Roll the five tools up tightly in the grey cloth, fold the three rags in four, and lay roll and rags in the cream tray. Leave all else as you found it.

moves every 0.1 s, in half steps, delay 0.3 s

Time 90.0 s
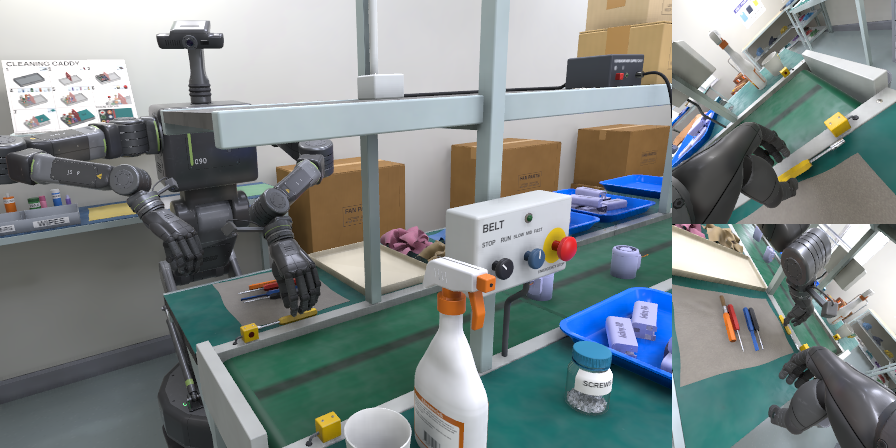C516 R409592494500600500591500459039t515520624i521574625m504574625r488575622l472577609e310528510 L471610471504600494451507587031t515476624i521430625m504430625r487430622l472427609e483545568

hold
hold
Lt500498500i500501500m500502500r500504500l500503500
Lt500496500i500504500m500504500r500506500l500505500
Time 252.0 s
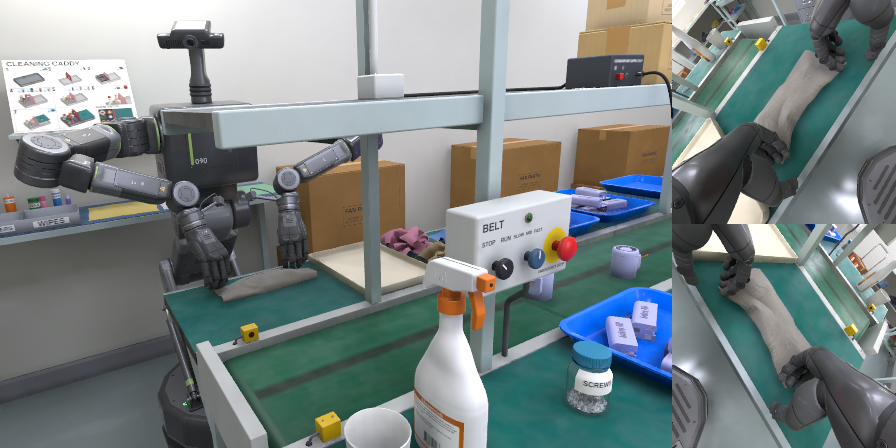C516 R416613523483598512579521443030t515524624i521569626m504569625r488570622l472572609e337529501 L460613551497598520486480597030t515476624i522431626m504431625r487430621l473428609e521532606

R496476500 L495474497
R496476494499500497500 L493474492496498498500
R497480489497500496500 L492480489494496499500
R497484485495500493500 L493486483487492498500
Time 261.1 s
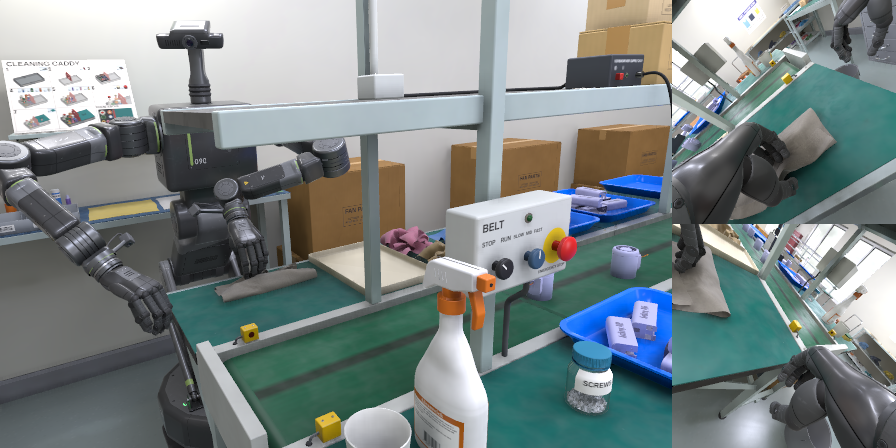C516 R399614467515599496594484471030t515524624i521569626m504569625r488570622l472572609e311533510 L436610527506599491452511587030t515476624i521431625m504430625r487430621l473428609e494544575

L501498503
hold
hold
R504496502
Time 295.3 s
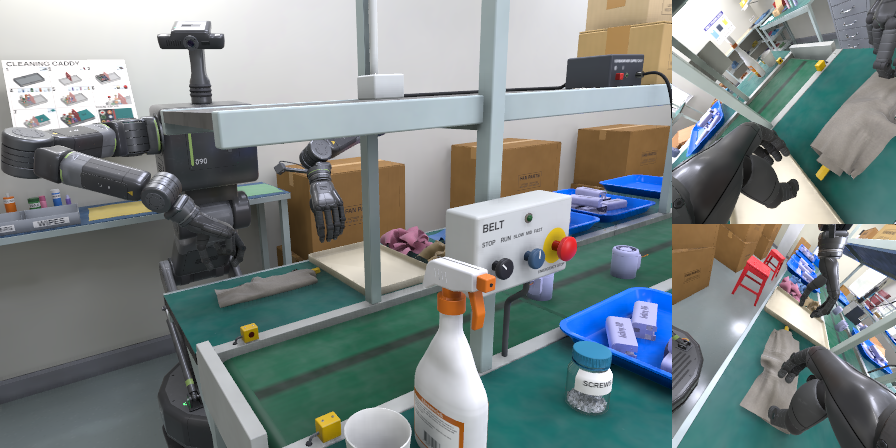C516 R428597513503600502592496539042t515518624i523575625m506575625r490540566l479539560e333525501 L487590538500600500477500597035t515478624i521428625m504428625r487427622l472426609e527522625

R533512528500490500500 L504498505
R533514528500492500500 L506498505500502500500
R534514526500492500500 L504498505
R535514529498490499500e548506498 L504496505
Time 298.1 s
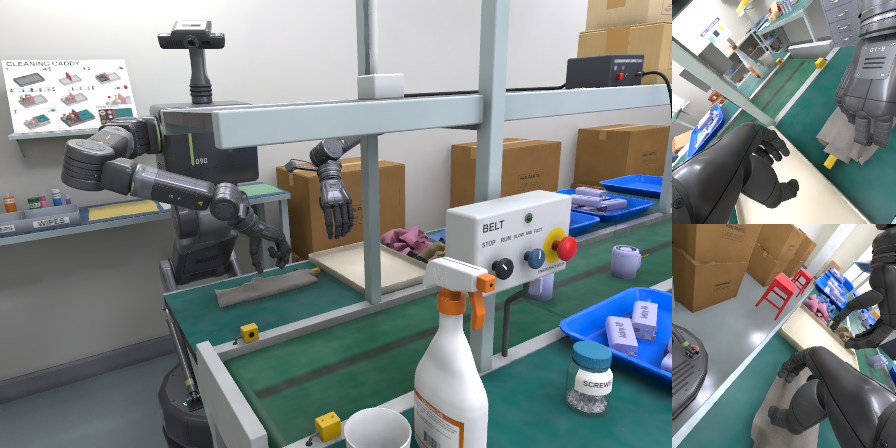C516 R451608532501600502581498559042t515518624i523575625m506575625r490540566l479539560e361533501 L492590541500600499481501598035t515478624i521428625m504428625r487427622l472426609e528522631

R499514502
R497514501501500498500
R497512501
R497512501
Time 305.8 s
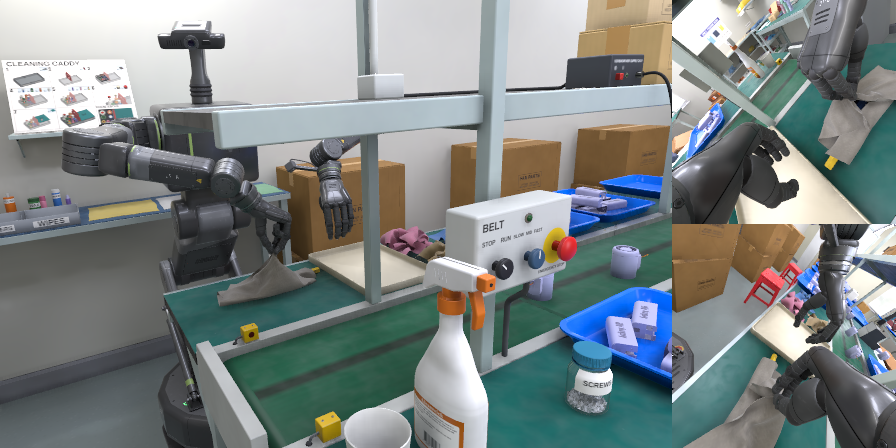C516 R458591519501600501585498552000t515535623i523546624m505543623r490543556l478542551e363526500 L492590541500600499481501598035t515478624i521428625m504428625r487427622l472426609e528521631

R515490465500508500500
R515496465500508500500
R517498466498506499500
R517504466499506497500
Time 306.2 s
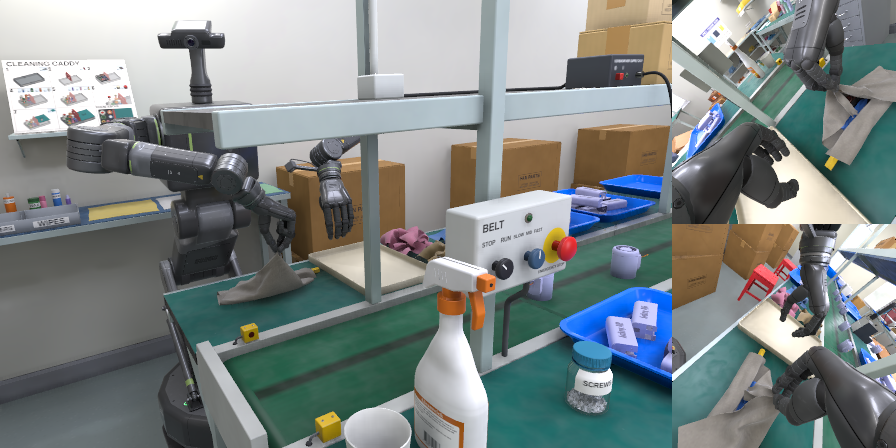C516 R462589512501600501588499548000t515535623i523547624m505543623r490543556l478542551e366525501 L492590541500600499481501598035t515478624i521428625m504428625r487427622l472426609e528521631

R515508467498506499500
R515512467500506500500
R515512470500506500500
R515514470500506500500e526510506
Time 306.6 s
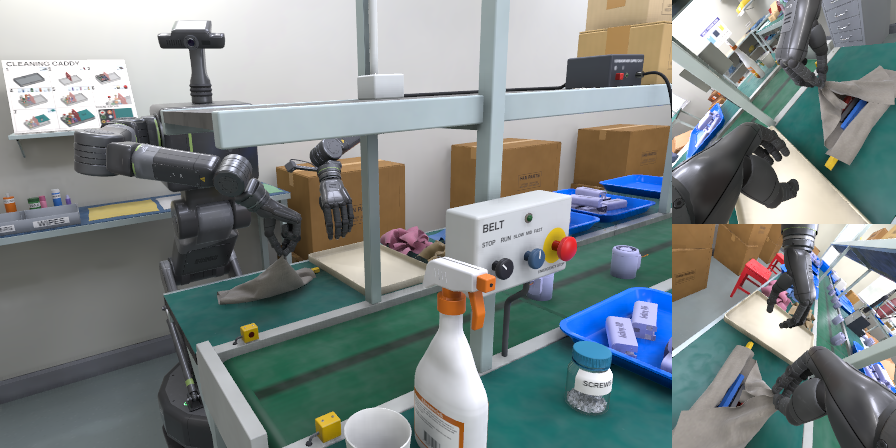C516 R466590505501600501590498544000t516535623i523547624m505543623r490543556l478542551e369527502 L492590541500600499481501598035t515478624i521428625m504428625r487427622l472426609e528521631

R515518471498506499500
R513520471498508499500
R514522473
R513524475500506500500
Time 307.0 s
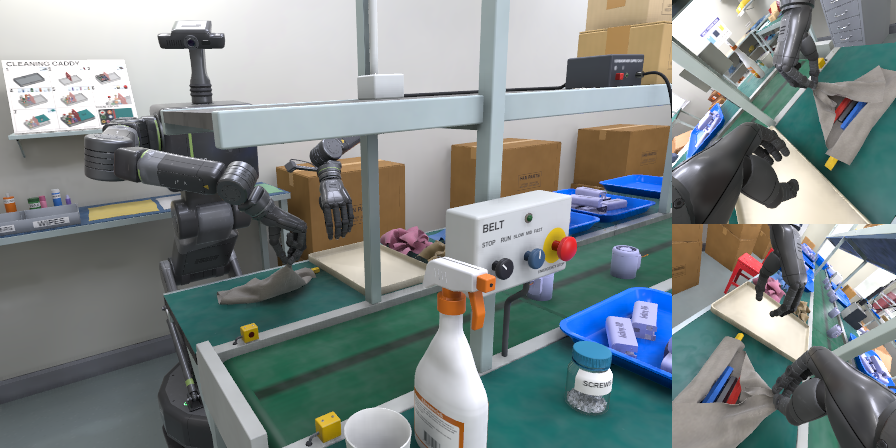C516 R469594499501600501592499540000t516535623i523547624m505543623r490543556l478542551e374530503 L492590541500600499481501598035t515478624i521428625m504428625r487427622l472426609e528521631

R512528477500506500500
R509526478498508499500
R507526481499508497500
R508528479499506497500
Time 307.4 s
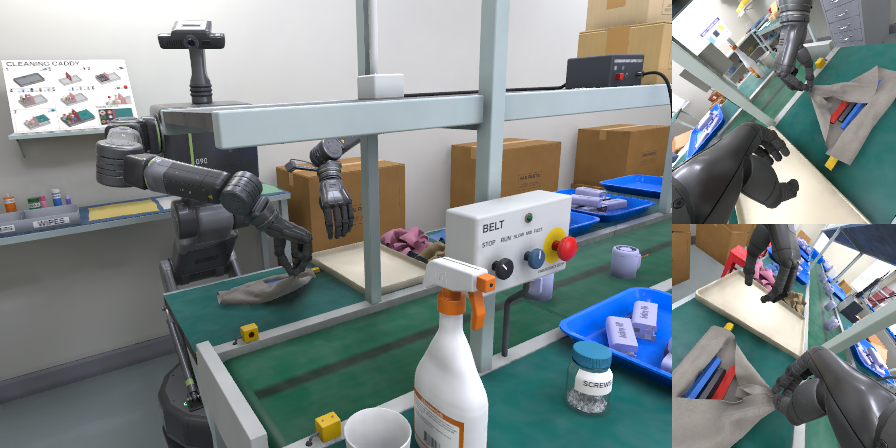C516 R472599494501600501593499536000t516536623i523547624m505543623r490543556l478542551e378534505 L492590541500600499481501598035t515478624i521428625m504428625r487427622l472426609e528521631

R508532479500506500500
R508528484500506500500
R505520489
R502510496
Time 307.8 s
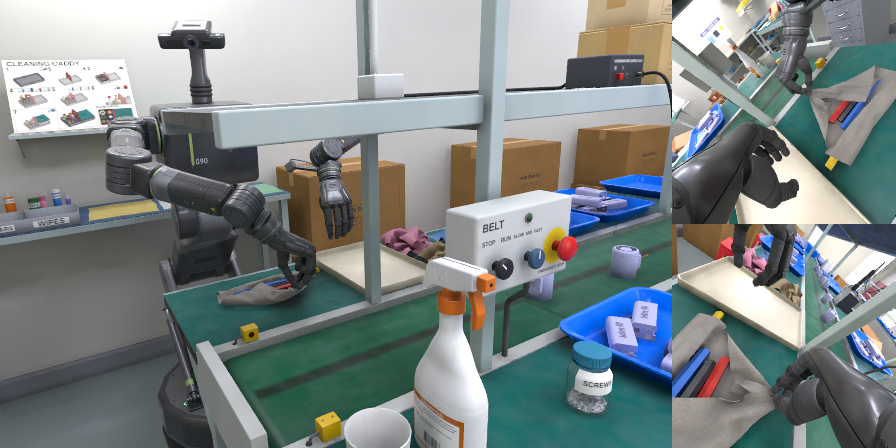C516 R475605489502600501595498532000t516536623i523547624m505543623r490543556l478542551e382539507 L492590541500600499481501598035t515478624i521428625m504428625r487427622l472426609e528521631

R498502499
hold
hold
hold
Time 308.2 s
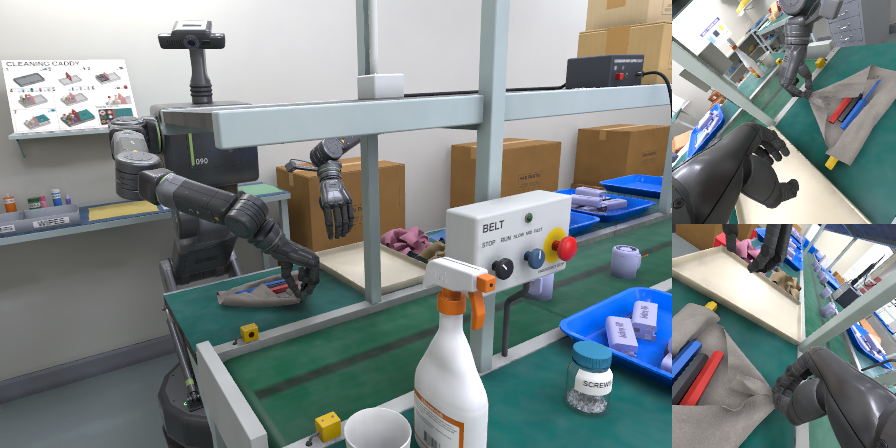C516 R476608488502600501595498530000t516536623i523547624m505543623r490543556l478542551e384541509 L492590541500600499481501598035t515478624i521428625m504428625r487427622l472426609e528521631

Lt506498500i500494501m500499501
Lt531482497i501475500m500488502r500494501l500499500
Lt549462484i503455492m500455500r499479502l496488499
Lt545444467i505442476m500436489r497449492l492475494
Lt517438456i504457477m501437476r496438477l490462484
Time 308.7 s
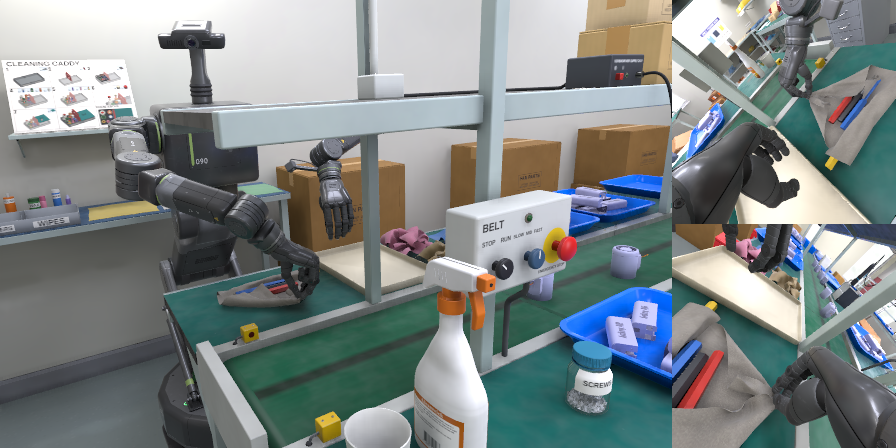C516 R476608488502600501595498530000t516536623i523547624m505543623r490543556l478542551e384541509 L492590541500600499481501598037t525475625i521420626m504425626r487426622l472426609e528521631

Lt493452463i502478485r497458480l492467480
Lt487476482i501491492m501489491r498482487l497484489
Lt491493496i499500500m500502501r499493493l499494495
Lt498508507i493523517m499525516r500507505l500501501
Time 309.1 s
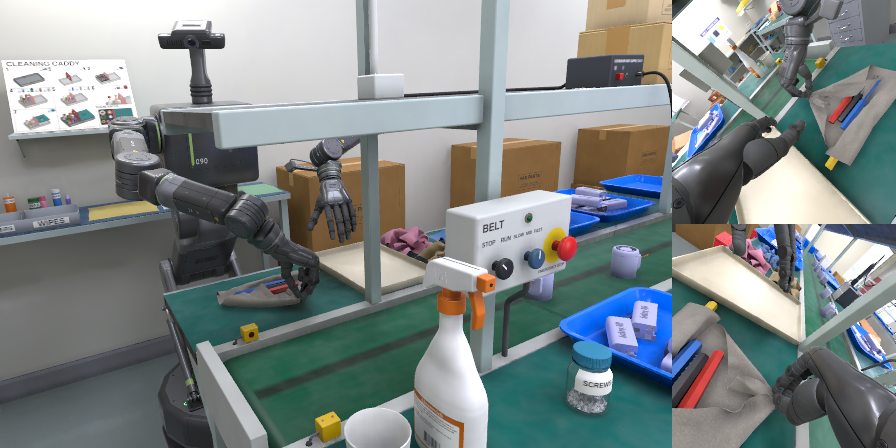C516 R476608488502600501595498530000t516536623i523547624m505543623r490543556l478542551e384541509 L492590541500600499481501598034t568406581i526362603m504352608r483364606l462388596e528521631

Lt493522512i490556528m499575513r503552518l502520511
Lt482535511i493581520m501597477r506592496l510562506
Lt470544500i497565507m502573455r507586458l515574477
Lt473535493i501535498m502530459r504547448l512553457
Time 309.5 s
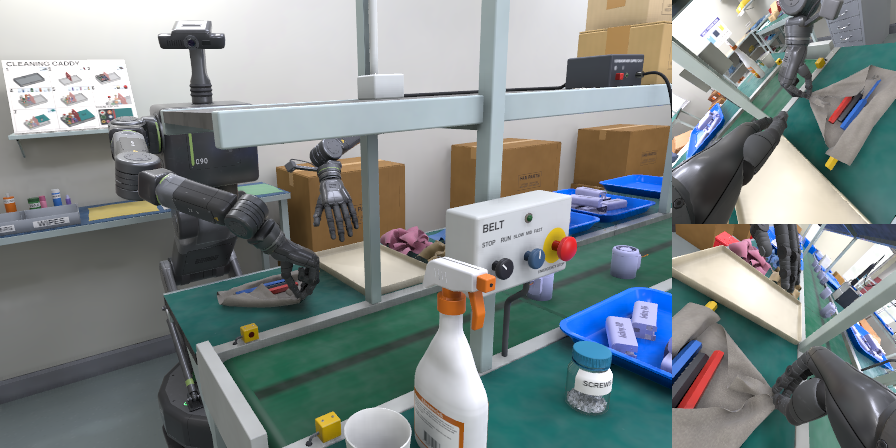C516 R476608488502600501595498530000t516536623i523547624m505543623r490543556l478542551e384541509 L492590541500600499481501598009t557407584i519383619m503382624r483375613l462388595e528521631

Lt481523494i500509498l508518464
Lt492509498i500504499l503502487
Lt497503498i500504499m500501495r500500497l501500496
L495500502500496500500t498502499i501504499
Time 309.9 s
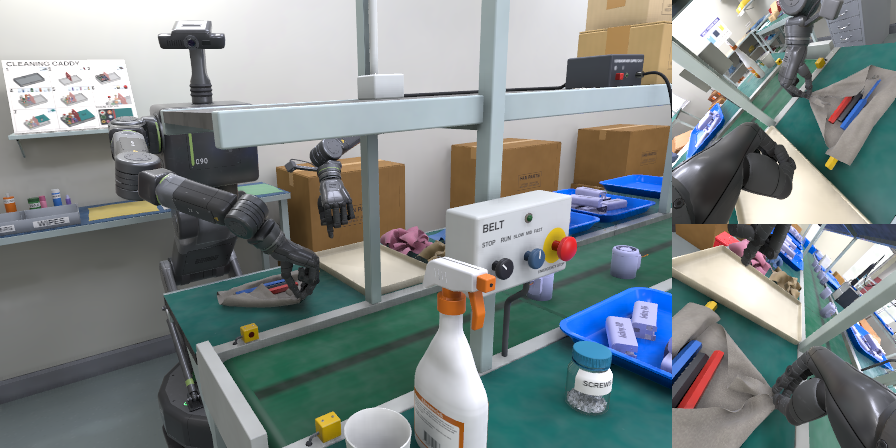C516 R476608488502600501595498530000t516536623i523547624m505543623r490543556l478542551e384541509 L492590541500600499481501598000t526452584i517447626m506456580r490460569l477461564e528521631

L492504503500490500500
L487510503501482498500t499501498
L483514503501474498500t499500498
L479518503500470500500t499500499
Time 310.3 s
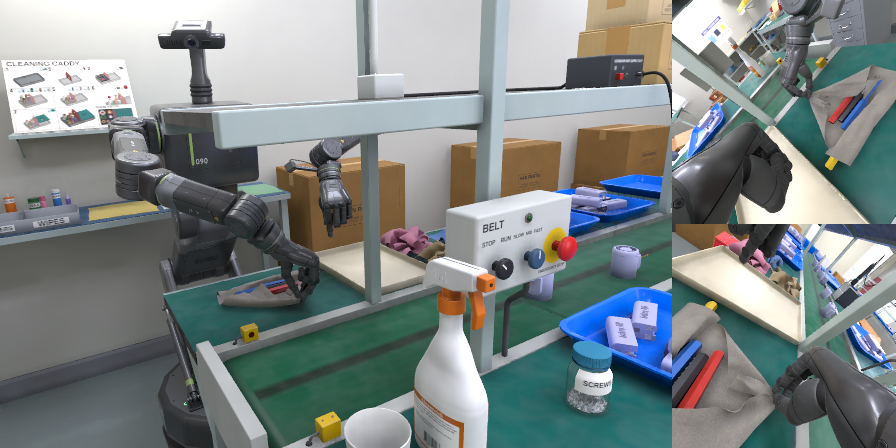C516 R476608488502600501595498530000t516536623i523547624m505543623r490543556l478542551e384541509 L491590541500600499478501598000t522456582i517451625m506457575r490460567l478462560e528522630

L479518503500468500500
L478518504500468500500
L479518505500470500500
L482520504500474500500
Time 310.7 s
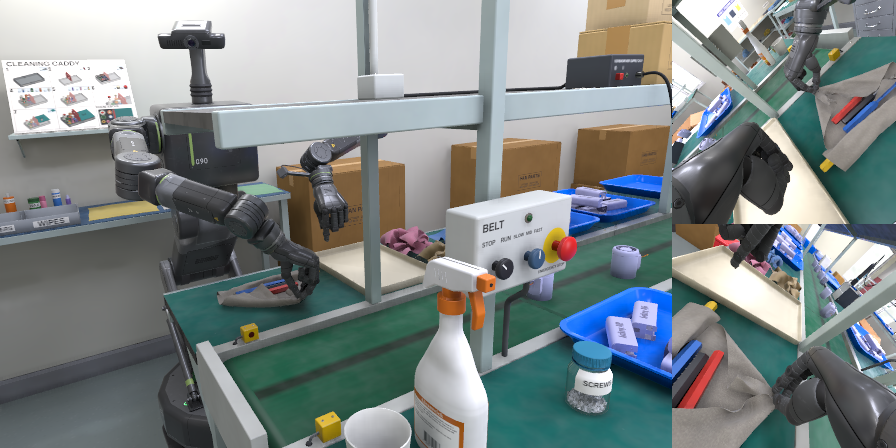C516 R476608488502600501595498530000t516536623i523547624m505543623r490543556l478542551e384541509 L488594542500600500460500592000t521456580i517452625m506457575r490460567l478462560e527525624

L485520503500478500500
L487520500501486498500e492510471
L491520500
L494522499
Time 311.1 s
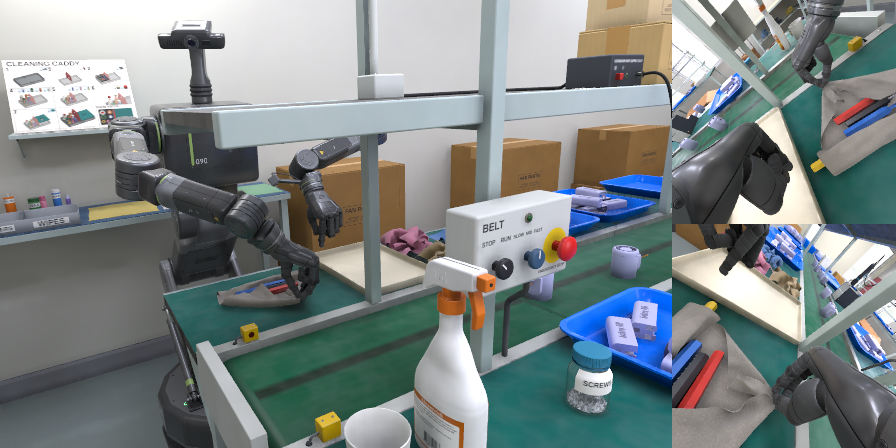C516 R476608488502600501595498530000t516536623i523547624m505543623r490543556l478542551e384541509 L485598542500600500443500582000t521456580i517452625m506457575r490460567l478462560e525529617

L493522501
L493522501
L494520499
L495518497
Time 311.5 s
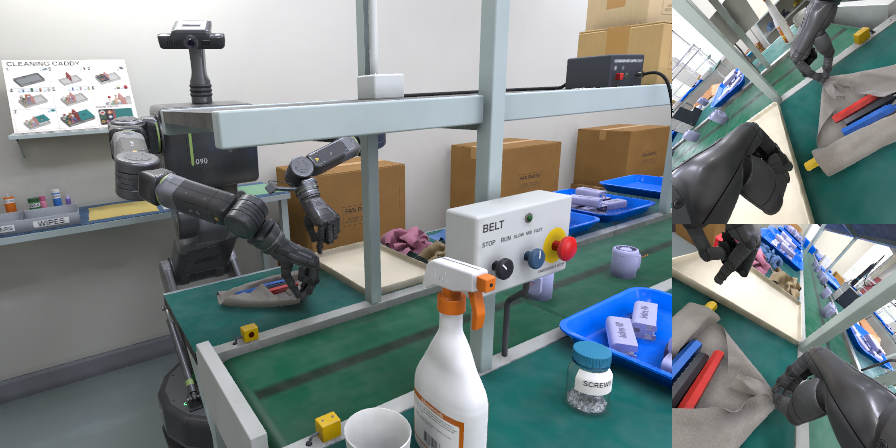C516 R476608488502600501595498530000t516536623i523547624m505543623r490543556l478542551e384541509 L483603542500600500441500581000t521456580i517452625m506457575r490460567l478462560e524532614

L494514499
L496508500
hold
hold
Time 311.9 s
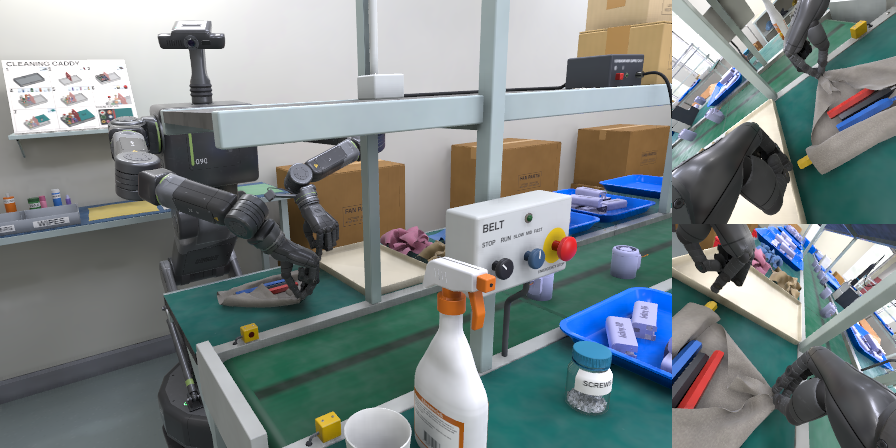C516 R476608488502600501595498530000t516536623i523547624m505543623r490543556l478542551e384541509 L483607542501600500441500581000t521456580i517452625m506457575r490460567l478462560e524534613

hold
hold
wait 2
L498498499
hold
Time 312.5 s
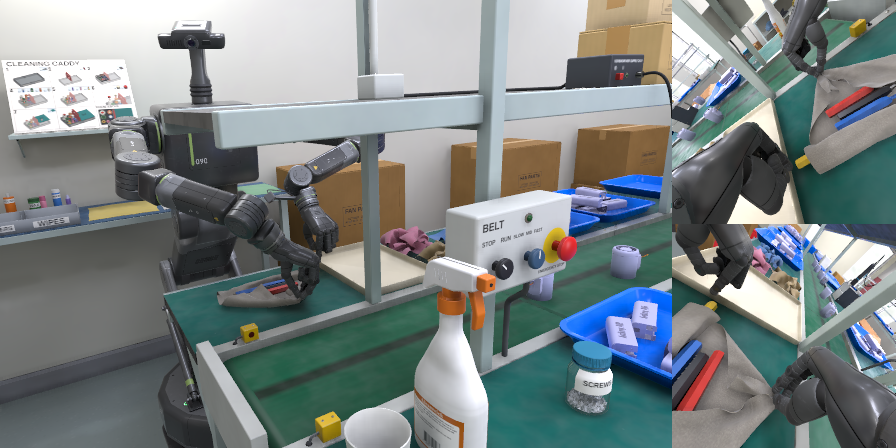C516 R476608488502600501595498530000t516536623i523547624m505543623r490543556l478542551e384541509 L483608542501600500441500581000t521456580i517452625m506457575r490460567l478462560e523535613

hold
L499500502
L500502500
L500504500
L499506497
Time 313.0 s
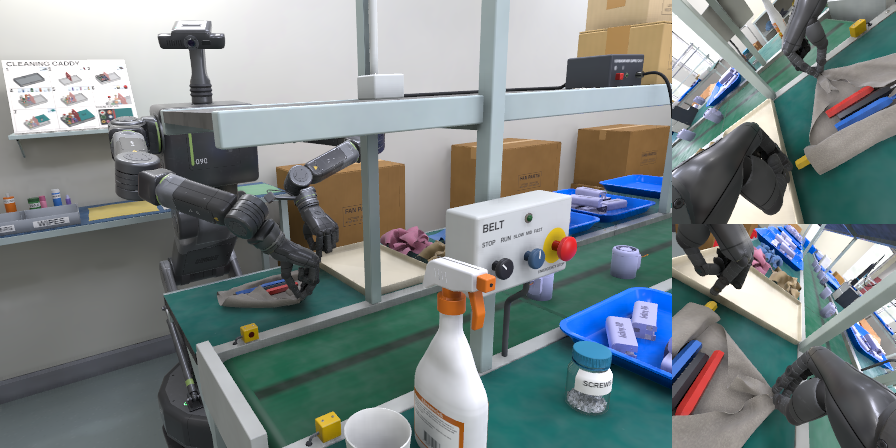C516 R476608488502600501595498530000t516536623i523547624m505543623r490543556l478542551e384541509 L483608541500600500441500581000t521456580i517452625m506457575r490460567l478462560e523535613

L500508496
L500510496
L500510496
L495510497
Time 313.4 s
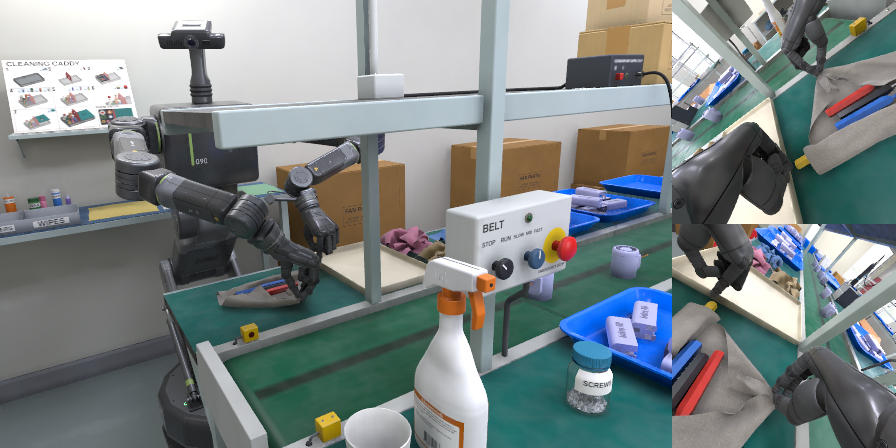C516 R476608488502600501595498530000t516536623i523547624m505543623r490543556l478542551e384541509 L483609541500600500441500581000t521456580i517452625m506457575r490460567l478462560e523536612

L493508496499500502500e496502491
L490508497497500505500e499502497
L491506495494500508500
L490504497491500513500
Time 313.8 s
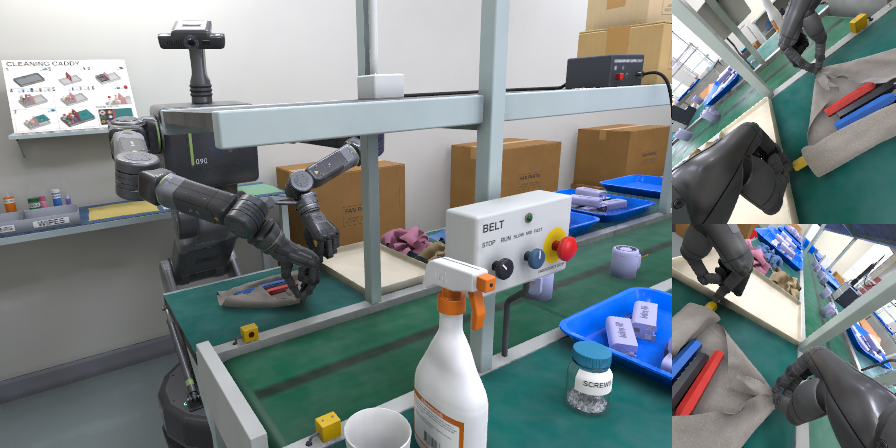C516 R476608488502600501595498530000t516536623i523547624m505543623r490543556l478542551e384541509 L483611540500600500441500581000t521456580i518452625m506457575r490460567l478462560e523537611

L490502497490500515500
L490500497489500517500
L489500495489500517500
L489500495489500517500
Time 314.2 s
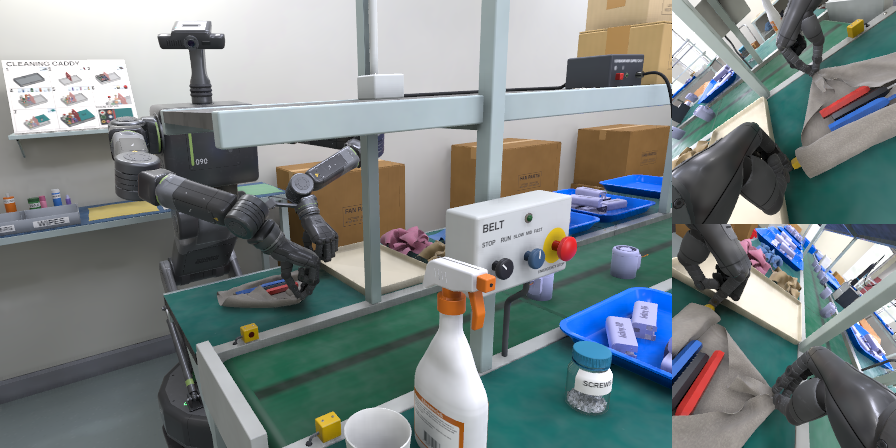C516 R476608488502600501595498530000t516536623i523547624m505543623r490543556l478542551e384541509 L481613539493600496441500581000t521456580i518452625m506457575r490460567l478462560e523538614

L489498495492500516500
L490500497492500516500
L489498495489500517500
L489500495489500517500
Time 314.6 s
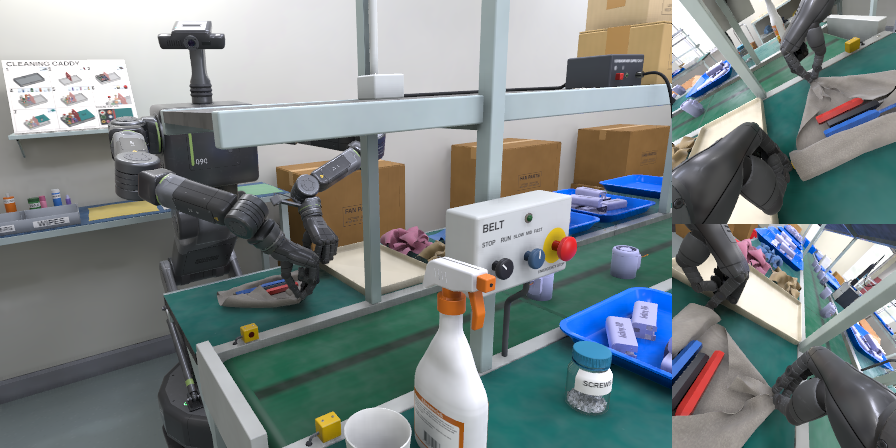C516 R476608488502600501595498530000t516536623i523547624m505543623r490543556l478542551e384541509 L479614538482598489442499581000t521456580i518452625m506457575r490460567l478462560e524540618

L488500496490500515500e502506514
L490500497491500513500
L492498498495500511500
hold
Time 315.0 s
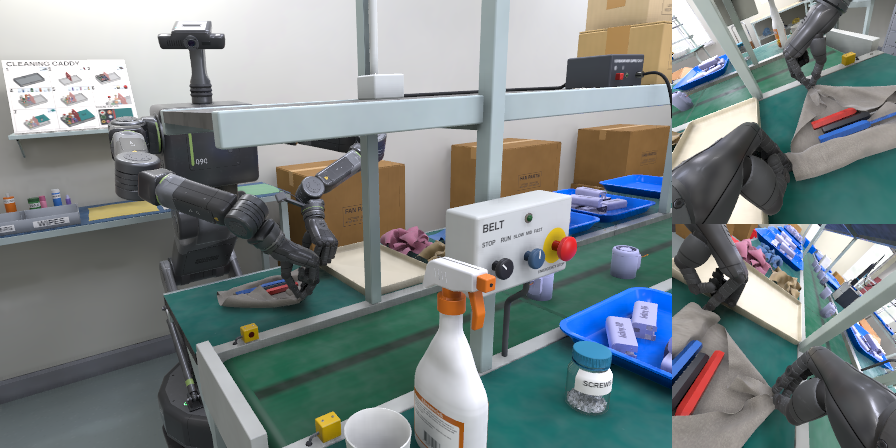C516 R476608488502600501595498530000t516536623i523547624m505543623r490543556l478542551e384541509 L477614536471594482442497581000t521456580i518452625m506457575r490460567l478462560e525542622

L496498498499500502500
L498498499
hold
hold
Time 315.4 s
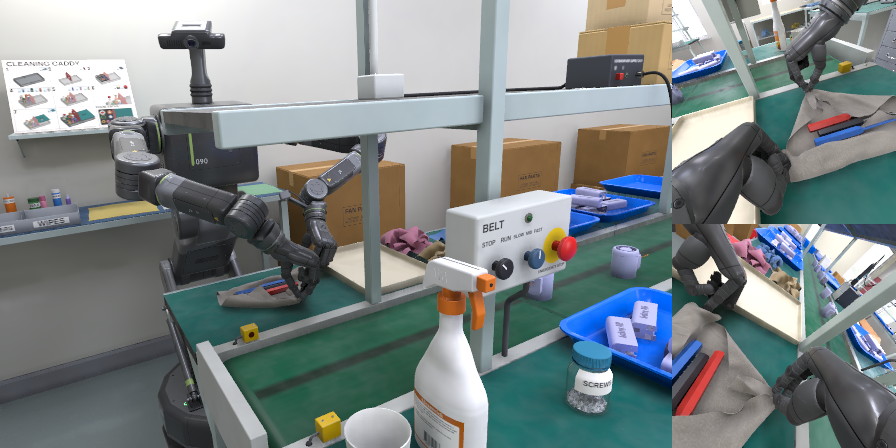C516 R476608488502600501595498530000t516536623i523547624m505543623r490543556l478542551e384541509 L475614536465591479442496581000t521456580i518452625m506457575r490460567l478462560e525543624

L496498500499500502500
L494498499495500504500
L492498498493500510500
L490498497491500513500
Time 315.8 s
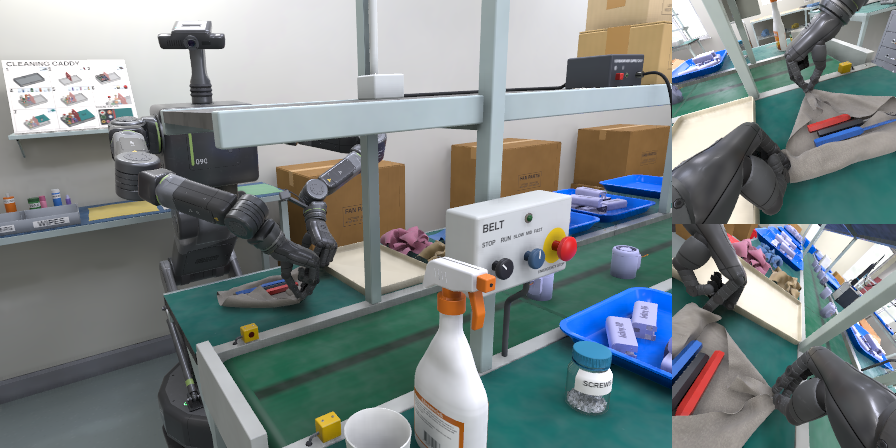C516 R476608488502600501595498530000t516536623i523547624m505543623r490543556l478542551e384541509 L475614536465591479442496581000t521456580i518452625m506457575r490460567l478462560e525543624

L488498496492500516500
L489498495493500514500
L489498495492500512500
L487500495494500508500
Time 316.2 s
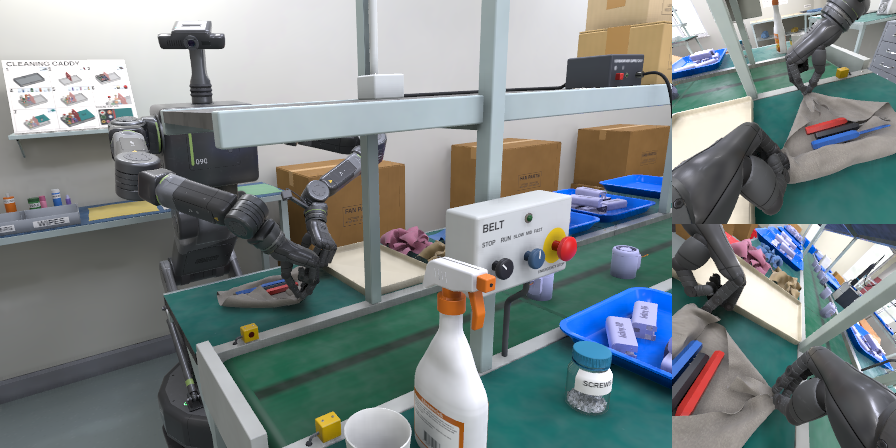C516 R476608488502600501595498530000t516536623i523547624m505543623r490543556l478542551e384541509 L474614535459588475442496582000t521456580i518452625m506457575r490460567l478462560e525545626

L483504494495500509500l500499499
L481506493497500510500
L483506494497500510500
L487504495496500507500
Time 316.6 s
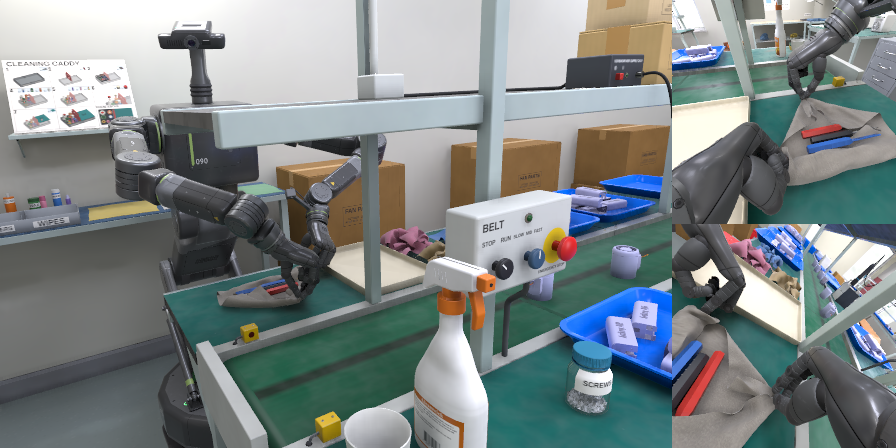C516 R476608488502600501595498530000t516536623i523547624m505543623r490543556l478542551e384541509 L472613533453583471442496582000t521456580i518452625m506457575r490460567l478462560e524547628

L490500497495500504500
L492498498495500504500l500500501
L494496499498500504500
hold
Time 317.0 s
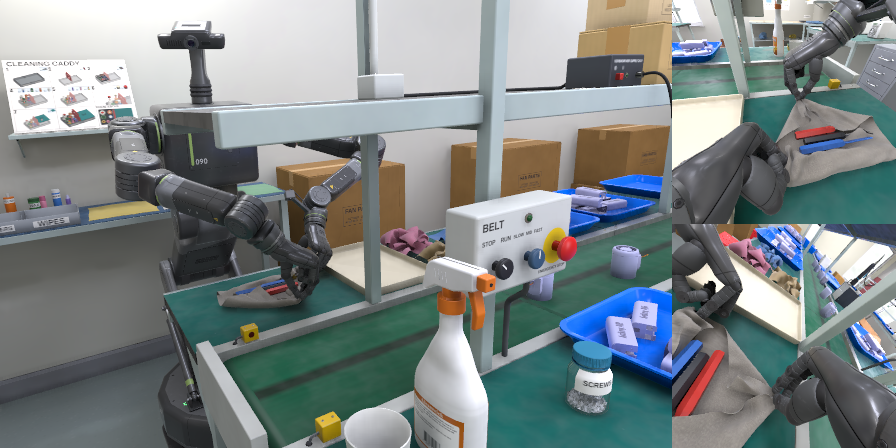C516 R476608488502600501595498530000t516536623i523547624m505543623r490543556l478542551e384541509 L469614532449580469443495582000t521456580i518452625m506457575r490460567l478461559e524549627

hold
hold
L501498503501500498500
L506496505502500496500
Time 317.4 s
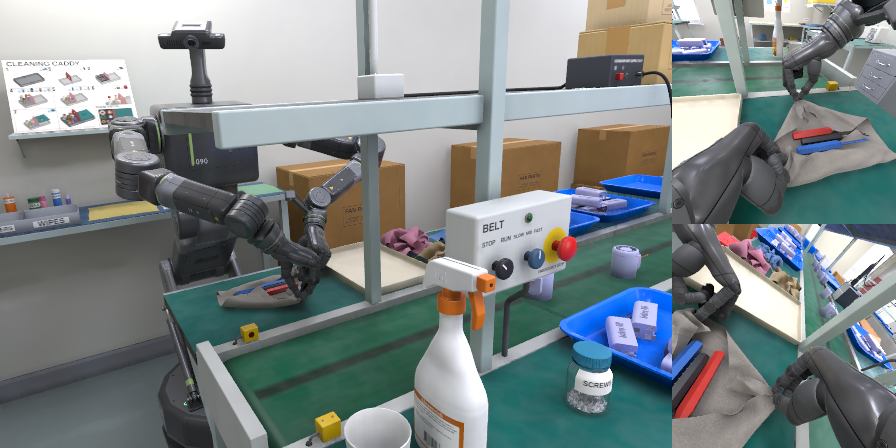C516 R476608488502600501595498530000t516536623i523547624m505543623r490543556l478542551e384541509 L469614532447579468443495582000t521456580i518452625m506457575r490460567l478461560e524550628

L513496509503500495500e505484503
L517496511504500493500e507480504
L520496513504500493500l500501500
L518494514504500493500
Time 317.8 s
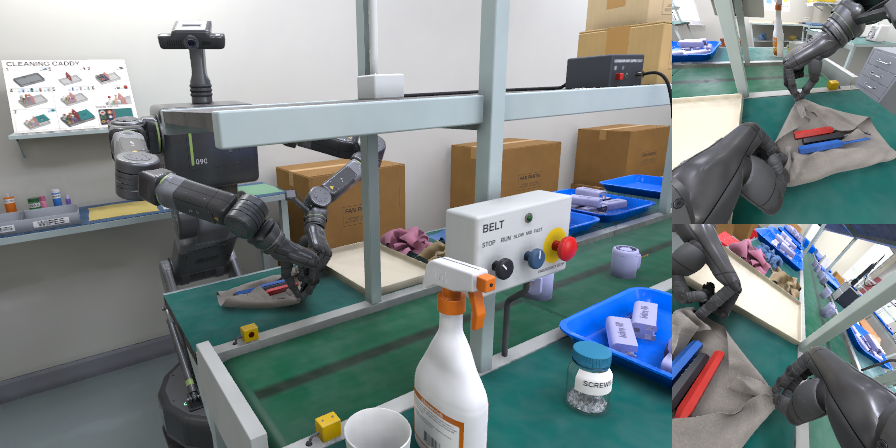C516 R476608488502600501595498530000t516536623i523547624m505543623r490543556l478542551e384541509 L470613532449580469443495582000t521456580i518452625m506457575r490460567l478461560e524548628

L519490512505500491500
L517490511508500488500l499500500
L517488511510500485500
L513486509508500484500
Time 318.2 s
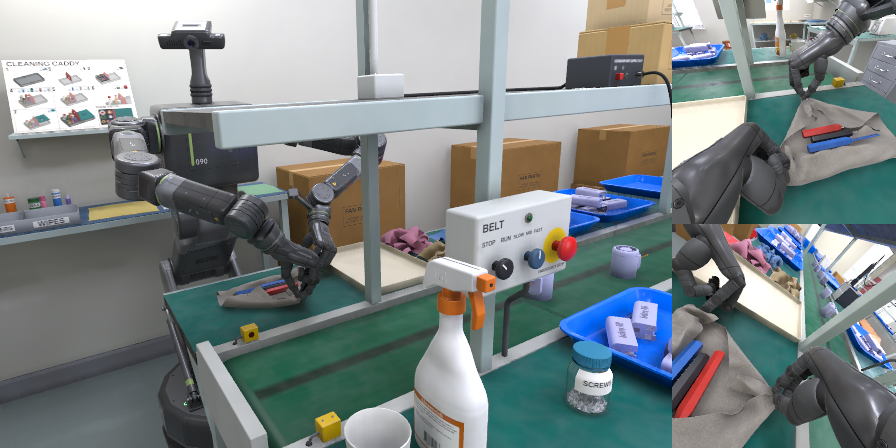C516 R476608488502600501595498530000t516536623i523547624m505543623r490543556l478542551e384541509 L474613535453584471442496582000t521456580i518452625m506457575r490460567l478462560e525545629

L512482508508500484500
L507480508510500485500
L503476504512500481500
L498472499513500480500e498472463
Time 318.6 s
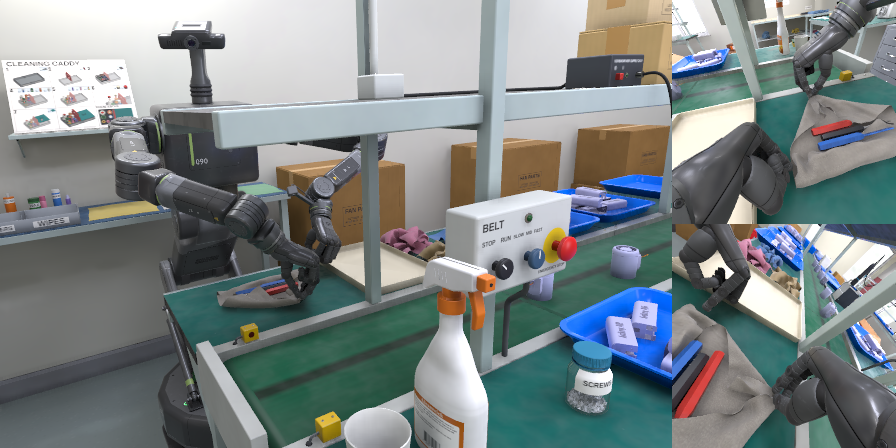C516 R476608488502600501595498530000t516536623i523547624m505543623r490543556l478542551e384541509 L478611537462590477442497581000t521456580i518452625m506457575r490460567l477461560e526541629

L496470495513500480500e495470457
L494470495513502480500
L488470492511504479500
L485470490511508479500
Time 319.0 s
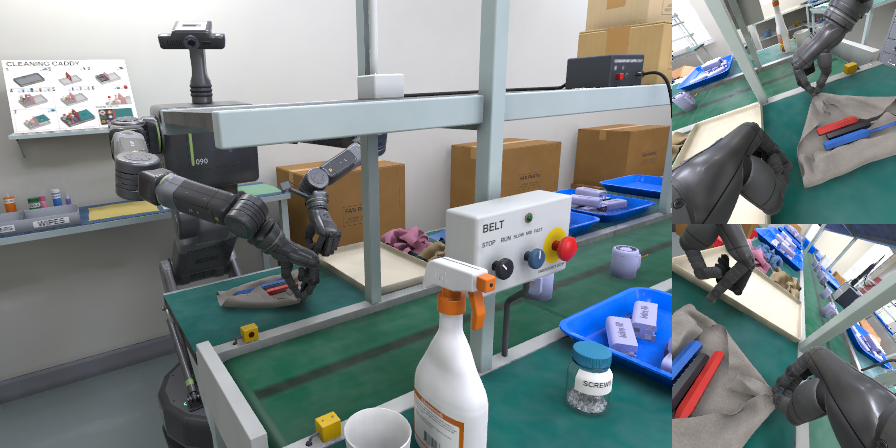C516 R476608488502600501595498530000t516536623i523547624m505543623r490543556l478542551e384541509 L479606537474595484441497581000t521456580i518452625m506457575r490460567l477461560e526536623

L478470486510512480500
L476470486509514482500
L474472485506516483500
L474472485506516483500
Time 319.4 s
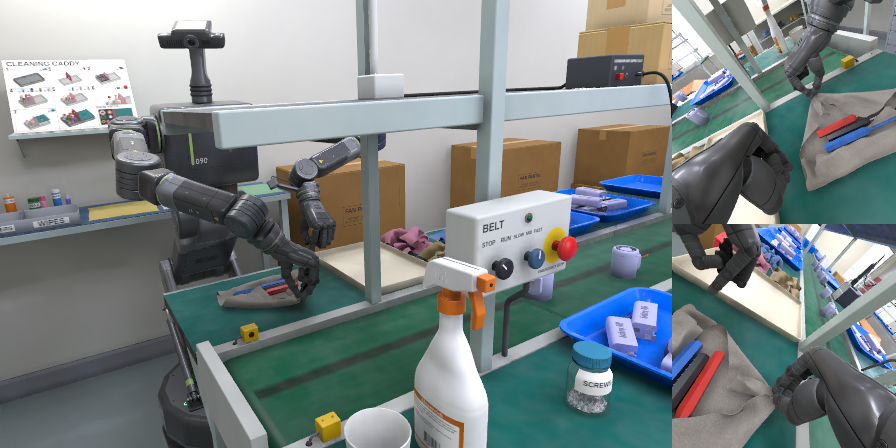C516 R476608488502600501595498530000t516536623i523547624m505543623r490543556l478542551e384541509 L477601536487599493445499584000t521456580i518452625m506457575r490460567l477461560e524531614

L478478486507514486500
L485482490505510489500
L491490495e491486482
hold
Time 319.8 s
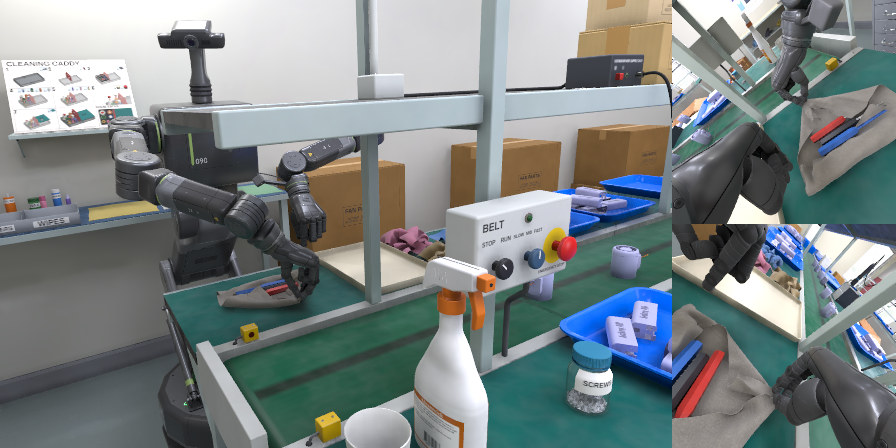C516 R476608488502600501595498530000t516536623i523547624m505543623r490543556l478542551e384541509 L473596533498600499454500589000t521456580i518452625m506457575r490460567l477461560e521527605

hold
hold
hold
hold
